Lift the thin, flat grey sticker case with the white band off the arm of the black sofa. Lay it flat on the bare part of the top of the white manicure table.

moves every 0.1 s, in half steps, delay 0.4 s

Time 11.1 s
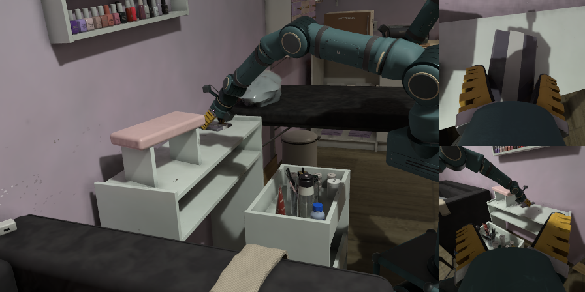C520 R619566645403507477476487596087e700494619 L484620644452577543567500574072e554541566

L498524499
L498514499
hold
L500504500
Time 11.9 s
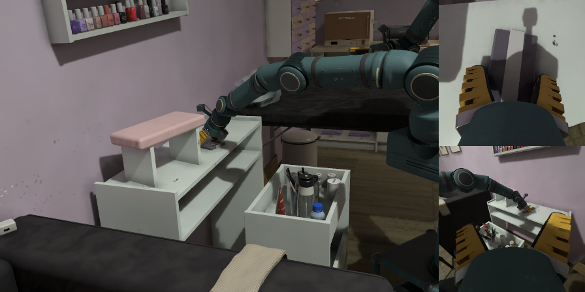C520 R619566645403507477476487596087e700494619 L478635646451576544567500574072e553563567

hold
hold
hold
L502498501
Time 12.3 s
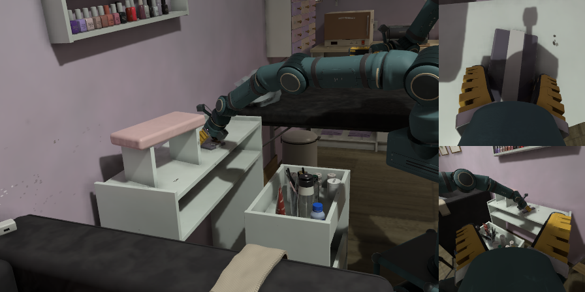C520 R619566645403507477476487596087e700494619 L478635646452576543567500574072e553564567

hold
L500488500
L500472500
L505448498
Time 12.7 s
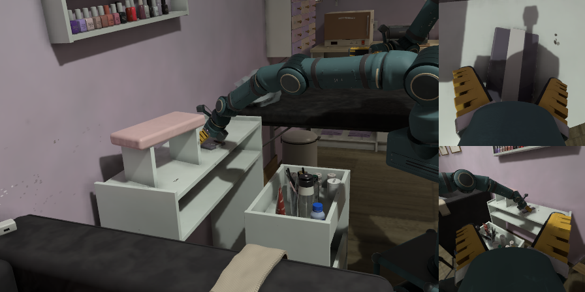C520 R619566645403507477476487596087e700494619 L478636646452576543567500574087e553564567

L513434496
L526424489500502500500
L542424484
L550432479
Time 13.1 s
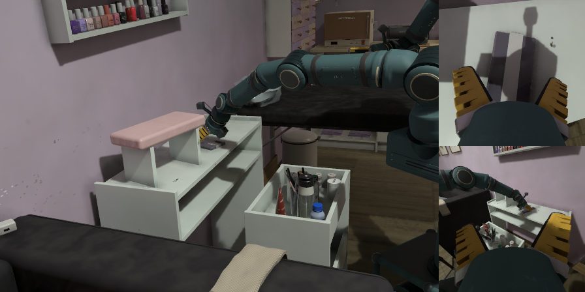C520 R619566645403507477476487596087e700494619 L478632646452576543567500574087e553561567

L550440479
L539456482e531426501
L526470489
L513486496
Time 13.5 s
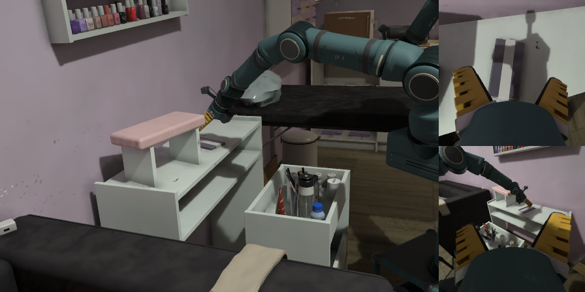C520 R619566645403507477476487596087e700494619 L485617643452576544568500574087e554541565

hold
hold
hold
hold
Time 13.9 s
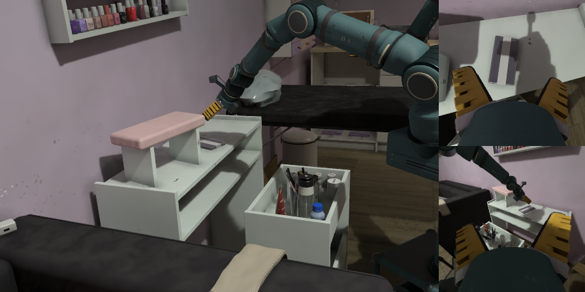C520 R619566645403507477476487596087e700494619 L492608640452576544567500574087e560525565

hold
hold
hold
hold
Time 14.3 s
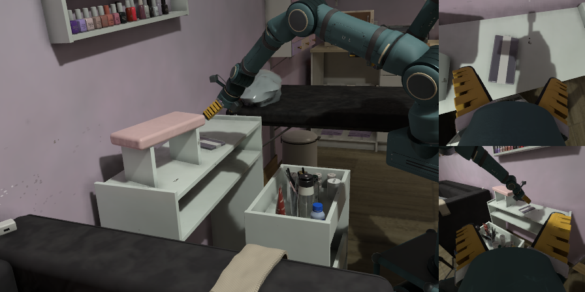C520 R619566645403507477476487596087e700494619 L492608640452576543568500574087e560524565

hold
hold
hold
hold
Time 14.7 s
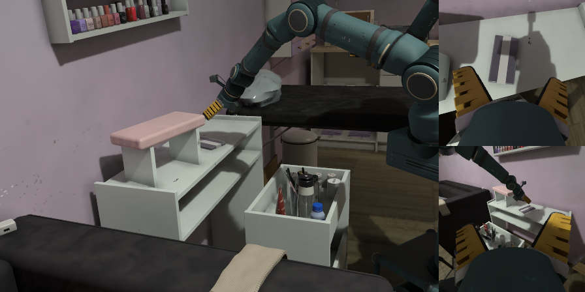C520 R619566645403507477476487596087e700494619 L492608640452576543568500574087e560524565

done
